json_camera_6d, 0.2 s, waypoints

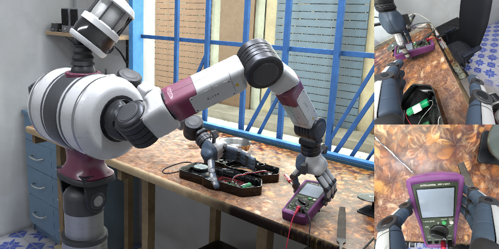R 395 216 1492, 14 89 43, 78 16 -60, 89, tips 0 -53 146, 23 54 148, 0 53 147, -23 51 147. L 154 160 1564, 57 64 -52, -82 46 -33, 126, tips 0 76 145, 23 -74 147, 0 -74 147, -23 -74 147. Camera 1591, 2 -97 -23
{"right": {"position": [0.395, 0.216, 1.492], "rotation": [0.604, -0.418, 0.679, 0.785, 0.162, -0.599], "gripper": 0.089, "thumb": [0.000, -0.053, 0.146], "index": [0.023, 0.054, 0.148], "middle": [0.000, 0.053, 0.147], "ring": [-0.023, 0.051, 0.147]}, "left": {"position": [0.154, 0.160, 1.564], "rotation": [-0.029, -0.617, -0.787, -0.822, 0.463, -0.332], "gripper": 0.126, "thumb": [0.000, 0.076, 0.145], "index": [0.023, -0.074, 0.147], "middle": [0.000, -0.074, 0.147], "ring": [-0.023, -0.074, 0.147]}}

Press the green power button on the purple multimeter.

{"right": {"position": [0.391, 0.207, 1.493], "rotation": [0.604, -0.419, 0.678, 0.784, 0.161, -0.599], "gripper": 0.074, "thumb": [0.000, -0.015, 0.140], "index": [0.023, 0.035, 0.148], "middle": [0.000, 0.029, 0.146], "ring": [-0.023, 0.027, 0.146]}, "left": {"position": [0.166, 0.165, 1.549], "rotation": [-0.029, -0.616, -0.787, -0.822, 0.463, -0.332], "gripper": 0.126, "thumb": [0.000, 0.076, 0.145], "index": [0.023, -0.074, 0.147], "middle": [0.000, -0.074, 0.147], "ring": [-0.023, -0.074, 0.147]}}
